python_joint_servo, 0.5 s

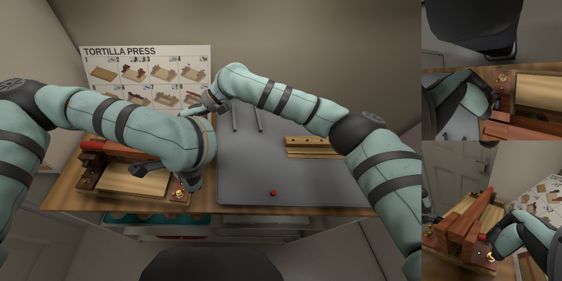R joints 78 30 -60 82 128 -74 12, 452 75 117, -44 14 -89, 26 97 3, 0, tips 18 37 67, 14 44 106, 5 37 63. L joints 89 39 -72 132 121 -120 15, 336 82 115, 56 47 -69, 46 51 72, 0, tips 17 -37 68, 14 -42 105, 5 -37 62. Torso joints 237. Base. Camera 144 1 504, 61 1 -79, 1 -100 0
right.servo_j([1.366, 0.525, -1.042, 1.434, 2.230, -1.285, 0.204])
right.gripper.move(0.000)
right.move_thumb(0.018, 0.037, 0.067)
right.move_index(0.014, 0.044, 0.106)
right.move_middle(0.005, 0.037, 0.063)
left.servo_j([1.560, 0.687, -1.262, 2.309, 2.116, -2.089, 0.268])
left.gripper.move(0.000)
left.move_thumb(0.017, -0.037, 0.068)
left.move_index(0.014, -0.042, 0.105)
left.move_middle(0.005, -0.037, 0.062)
torso.move(0.237)
base.move(0.000, 0.000, 0.000)

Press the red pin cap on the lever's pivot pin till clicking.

right.servo_j([1.358, 0.526, -1.047, 1.456, 2.226, -1.278, 0.211])
right.move_thumb(0.017, 0.037, 0.067)
right.move_index(0.016, 0.035, 0.103)
right.move_middle(0.005, 0.036, 0.063)
left.servo_j([1.554, 0.693, -1.256, 2.294, 2.104, -2.097, 0.249])
left.move_index(0.016, -0.032, 0.101)
